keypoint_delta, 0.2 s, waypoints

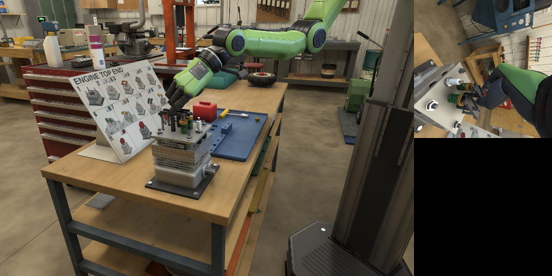R -86 211 634, -60 77 23, -35 1 -94, 6, tips 15 33 124, 15 62 125, 7 45 62, -10 43 55. Base. Camera 1240, 0 42 91, 100 1 0

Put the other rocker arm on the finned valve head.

R500502500498500495502500506t501507498i501495498m500500500r500500500 B500500501
